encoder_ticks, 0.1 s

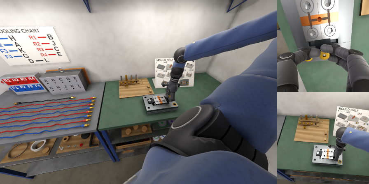R joints 26 120 -46 135 -60 7 163, 341 -637 66, 0 -1 -100, 71 -71 1, 7, tips 0 -17 157, 15 3 155, -15 23 162. Torso joints 663. Base. Head -44 40. Camera 115 -65 608, 55 -53 -65, -69 -72 0
2345,3417,1522,3581,1366,2132,3907,7,0,-17,157,15,3,155,-15,23,162,663,0,0,2048,1552,2504

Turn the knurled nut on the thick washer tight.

2353,3424,1508,3572,1374,2142,3903,0,0,-3,149,15,5,153,-15,2,152,663,0,0,2048,1553,2504
